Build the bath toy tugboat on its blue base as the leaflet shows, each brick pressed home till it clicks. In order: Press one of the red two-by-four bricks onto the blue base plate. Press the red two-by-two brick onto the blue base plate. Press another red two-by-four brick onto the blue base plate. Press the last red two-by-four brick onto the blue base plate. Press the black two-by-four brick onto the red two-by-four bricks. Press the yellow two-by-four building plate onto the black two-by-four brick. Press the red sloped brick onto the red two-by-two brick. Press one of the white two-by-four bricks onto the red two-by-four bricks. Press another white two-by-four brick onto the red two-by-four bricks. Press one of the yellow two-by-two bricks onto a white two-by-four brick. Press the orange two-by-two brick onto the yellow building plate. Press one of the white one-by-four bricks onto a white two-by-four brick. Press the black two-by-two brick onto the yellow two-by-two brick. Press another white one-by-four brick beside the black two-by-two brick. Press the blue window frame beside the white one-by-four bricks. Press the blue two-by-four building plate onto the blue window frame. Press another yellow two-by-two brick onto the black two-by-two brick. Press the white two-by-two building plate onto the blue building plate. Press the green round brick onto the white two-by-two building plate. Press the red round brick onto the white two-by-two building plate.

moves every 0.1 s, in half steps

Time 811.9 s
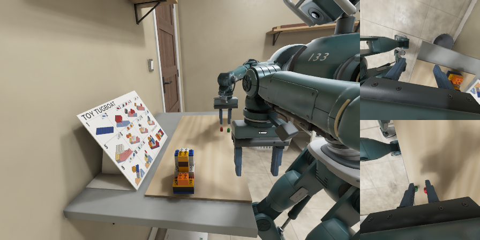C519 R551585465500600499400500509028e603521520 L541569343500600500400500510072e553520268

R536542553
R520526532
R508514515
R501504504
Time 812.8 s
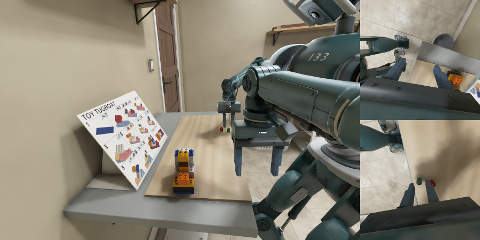C519 R557593473500600500400500509028e613519520 L541570343500600500400500510072e553520268

R500518500
R500520500
R502516500
R500508500502500500479
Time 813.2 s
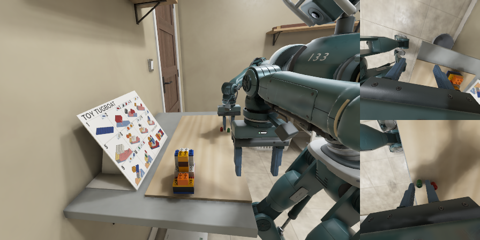C519 R557596473500600500400500509028e612520520 L541570343500600500400500510072e553520268

hold
R500500500500500500500
hold
hold
hold
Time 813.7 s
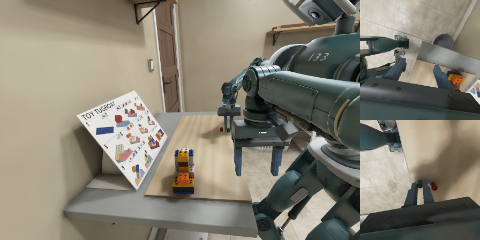C519 R557596473500600500400500509014e611520520 L541570343500600500400500510072e553520268

R493488489
R486474475
R472452453
R459434434
